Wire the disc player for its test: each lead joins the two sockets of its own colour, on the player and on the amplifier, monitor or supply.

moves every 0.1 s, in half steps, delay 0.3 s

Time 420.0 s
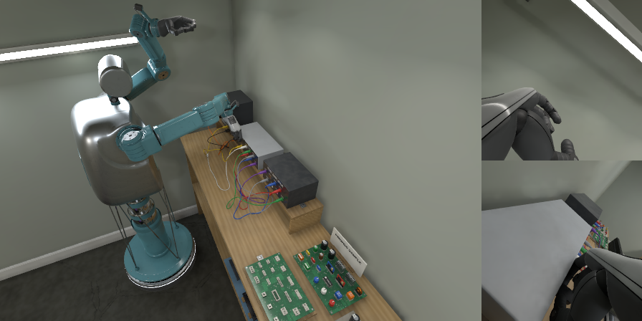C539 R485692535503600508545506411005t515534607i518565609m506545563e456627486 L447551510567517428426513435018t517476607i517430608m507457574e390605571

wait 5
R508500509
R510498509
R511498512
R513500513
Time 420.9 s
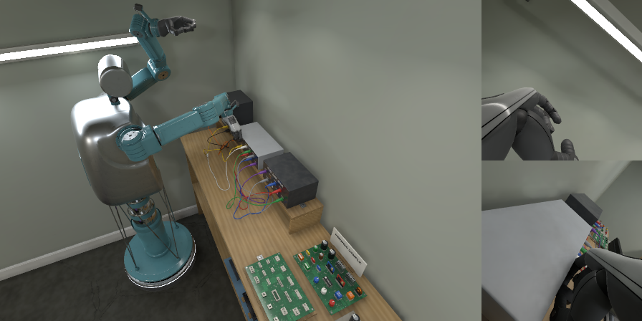C539 R485692535503600508545506411005t515534607i518565609m506545563e456627486 L447551510567517428426513435018t517476607i517430608m507457574e390605571

R513500513502498501500
R511500512
hold
hold
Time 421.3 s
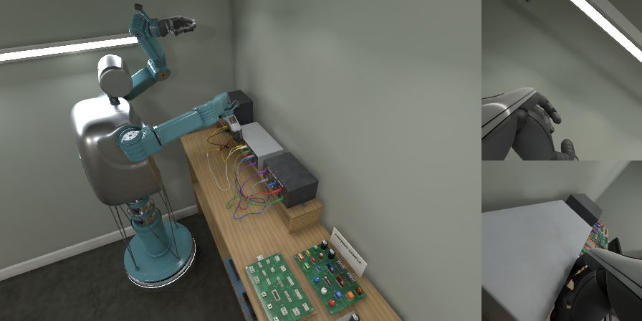C539 R485692535503600508545506411005t514535607i518565609m506545563e456627486 L447551510567517428426513435018t517476607i517430608m507457574e390605571

R511500512
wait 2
R505502504t503513493i502486493
R501504496500500500500t501500500i500499500
R499504496t500499500i500501500
R497504495t500498500i500502500
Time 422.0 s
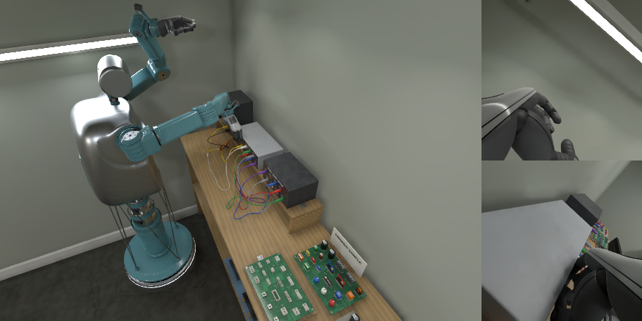C539 R485692535503600508545506411005t514535607i518565609m506545563e456627487 L446551510567517428426513435018t517476607i517430608m507457574e390605571

R497502497t500498500i500503500
R495502496t500498500i500503500
R484502493500504500500t500498500i500502500
R474502489503508499500e505490491
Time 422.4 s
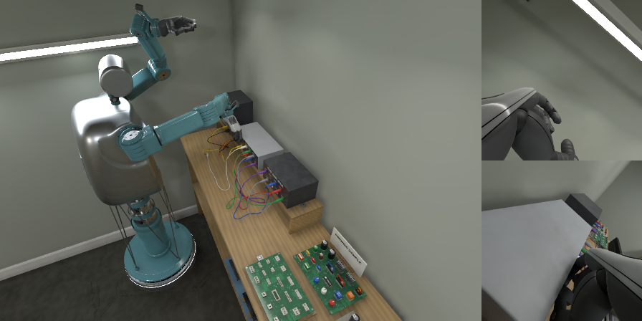C539 R485693535503600508545506411008t514532607i517566609m506545563e457627485 L447551510567517428426513434018t517476607i517430608m507457574e390605571

R470502488503508497500e504484487
R473502487503508497500t502499499i500499499m500499505e506490487
R484502493i500498499m500498507
Rt503499500m500498508
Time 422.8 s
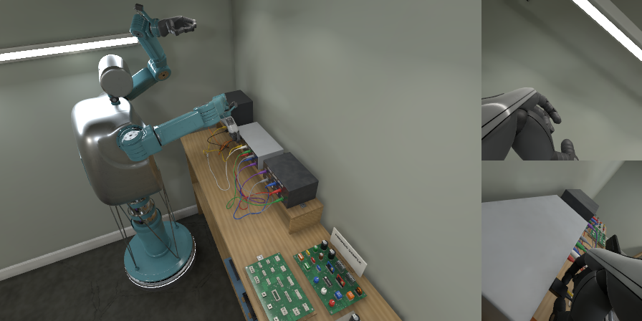C539 R481693533504600509542507409012t514530607i517568609m506545563e457626484 L447551510567517428426513435018t517476607i517430608m507457574e390605571

R500500500t502499500m500500506
Rt502501500i500497499m500500505
Rt501504500i500494499
hold
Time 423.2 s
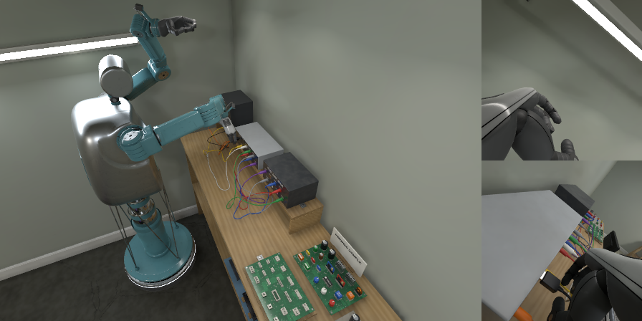C539 R479694532505599510539507408011t516529606i517567608m506543570e458625482 L447551510567517428426513435018t517476607i517430608m507457574e390605571

Ri501495500
Rt500502500i500495500
Ri500495500
Rt500502500i500495500
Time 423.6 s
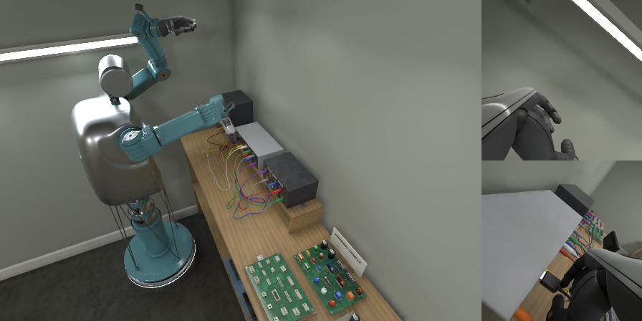C539 R478694532505599510539507408005t517532606i518562608m506543574e458625482 L447551510567517428426513435018t517476607i517430608m507457574e390605571

Rt500503500i500495500
Rt500503500i500495500
Rt500503500i500500499
Rt500503500
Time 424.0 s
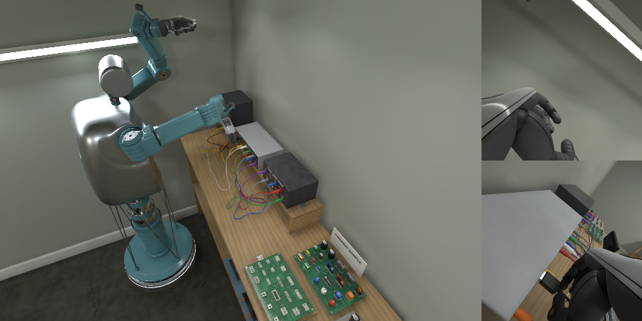C539 R478694532505599510539507408000t517534606i518556608m506543574e458625482 L447551510567517428426513435018t517476607i517430608m507457574e390605571

Rt500503500
Rt500504500
Rt500505500
Rt501502498i501498499
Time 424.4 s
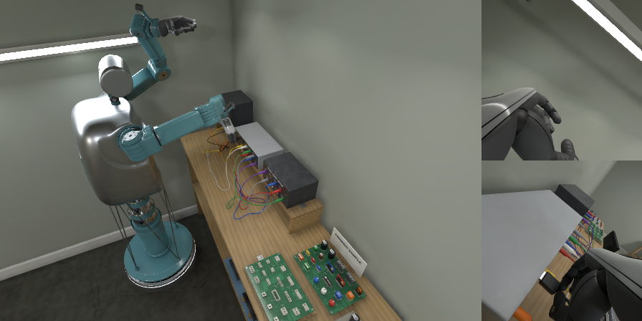C539 R478694532505599510539507408000t517537607i519556608m506543574e458625482 L447551510567517428426513435018t517476607i517430608m507457574e390605571

Rt501502497i501496498m500500498
Rt501503497i501495498m500500497
Rm500500497
Ri501495498m500500497
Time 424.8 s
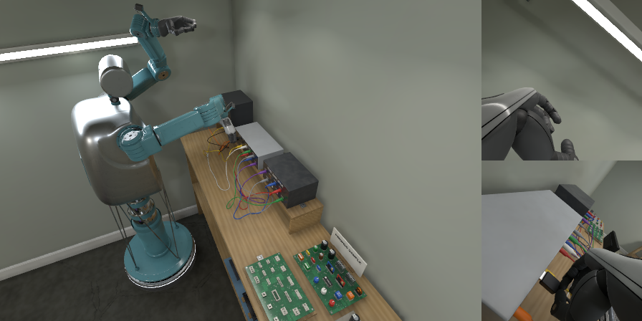C539 R478694532505599510539507408000t517540607i519556608m506543574e458625482 L447551510567517428426513435018t517476607i517430608m507457574e390605571

Rt501505498m500500497
Rt501506497i501494497m500500497
Rm500500497
R504500501t501507496i501493496m500501498
R508500502
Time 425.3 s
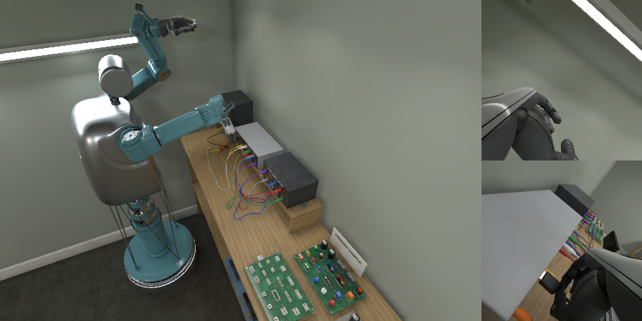C539 R478694532505599510539507408000t517539606i519555608m507543570e458625482 L447551510567517428426513435018t517476607i517430608m507457574e390605571

R513500506t501508496i501492496
R516500507t502508495i501492495m500500501
R518500508t503509495i502491495
R522500509
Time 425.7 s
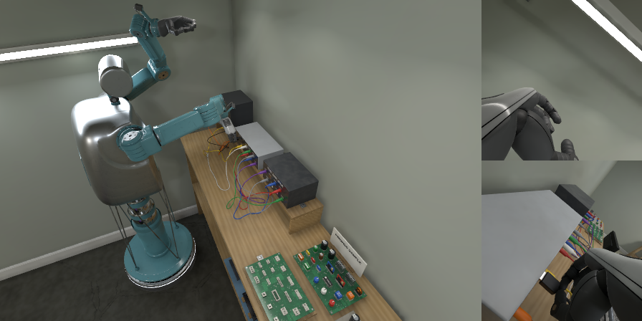C539 R479694532505599510539507408000t517539606i519555608m507544567e458625482 L447551510567517428426513435018t517476607i517430608m507457574e390605571

R526498511t503510494i502489494
R525500512
R529500514t502511493i500489493m500500499
hold
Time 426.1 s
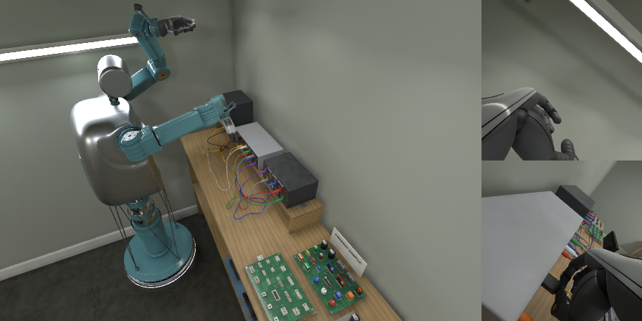C539 R480693532505599509539507408000t517540606i521556608m507544568e458626483 L446550510567517428426513435018t517476607i517430608m507457574e390605571

hold
Rt504512493i503487493m500500499
hold
Ri503487492
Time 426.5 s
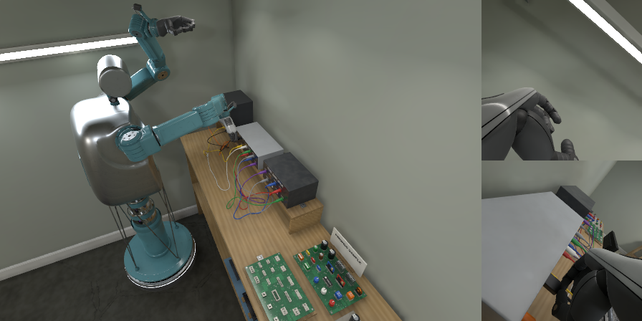C539 R480693533505599509539506408000t516541605i519556608m507544567e457626484 L446550510567517428426513435018t517476607i517430608m507457574e390605571

R513502506t503507495i502492494m500500501
R503502503500500500500t502496499i500502498m500500502
R501502503t502489501i499509500m500497505
Rt501487502i498510501m500498505
R501500503t501487503i499510502
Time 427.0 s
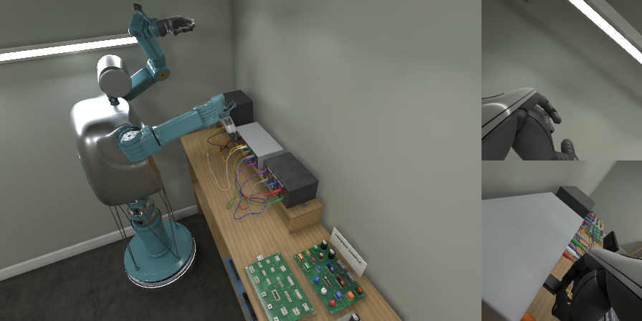C539 R480693533506599509539507408000t516541606i519556608m507544567e457626484 L446550510567517428426513435018t517476607i517430608m507457574e390605571

R502500501t500494501i499507501m500502503
R497490497t500499500i500503500
R489480494i500499500
R476478490500494500500
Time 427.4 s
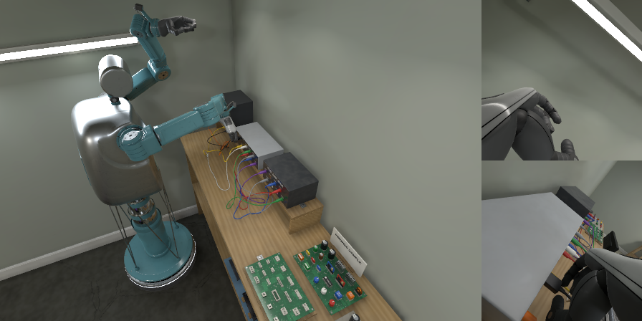C539 R480693533505599509539506408010t517529607i517565608m507542572e458626484 L447551510567517428426513435018t517476607i517430608m507457574e390605571

R461484489500484500500i500498500
R442490491499464496500t500501500
R422496495500444494500e502468482
R406506503502428492500e497468491
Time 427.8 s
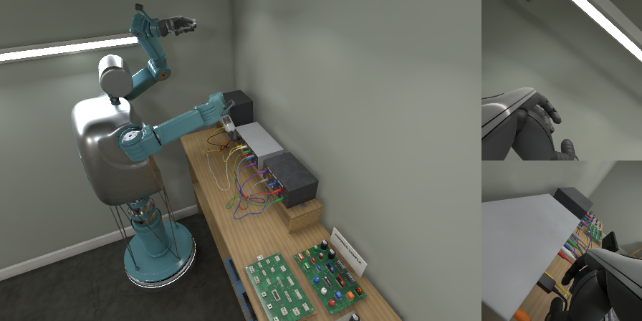C539 R478690532505599509540507409013t517527607i517567608m507544574e458623482 L447551510567517428426513435018t517476607i517430608m507457574e390605571

R398518511502418492500
R396534521502414492500
R405544528504414493500
R419552528506418496500e505538510
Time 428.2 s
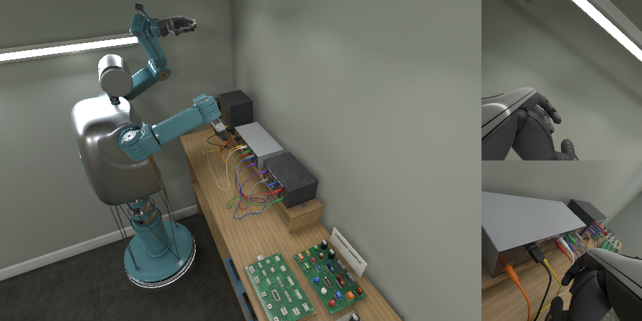C539 R463689531506599512571505429012t518528607i517566608m507544574e459617478 L447551510567517428426513435018t517476607i517430608m507457574e390605571

R436552528507426498500e515568499
R458546524506442500500e519572487
R475538517504460499500e515558486
R489520509503480499500e510532489
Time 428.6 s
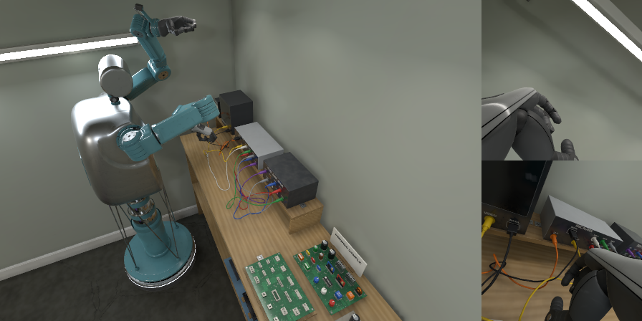C539 R443698537502598517599501483012t518528607i517566608m507544574e457620482 L447551510567517428426513435018t517476607i517430608m507457574e390605571

hold
hold
R502500501500500500500
hold
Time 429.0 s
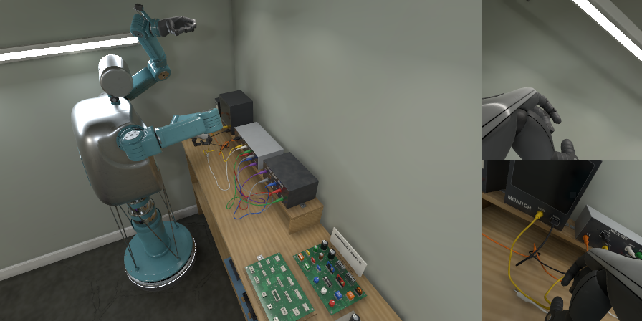C539 R436705541497598520599500515012t518528607i517566608m507544574e460632480 L447551510567517428426513435018t517476607i517430608m507457574e390605571

R500500500
R506506489500498500500t500500499i500499499
R514516471500496500500t500504498i501495498m500500499
R522536459500492500500t500500499i500499499m499500500
R524556457500490500500t500504499i500496499m500500499e518524458
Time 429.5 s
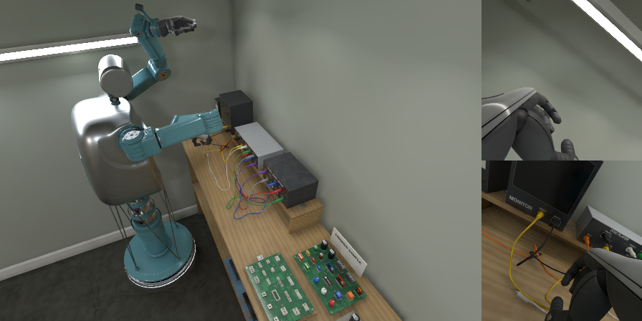C539 R436705541497598520599500515012t518528607i517566608m507544574e460632480 L447551510567517428426513435018t517476607i517430608m507457574e390605571

R519572466500488500500t500500501i500500501m500500501e515544461
R515580480500490500500t500502500i500498500m500500501e509566467
R509576490500492500500t500499501i500501501
R505560497
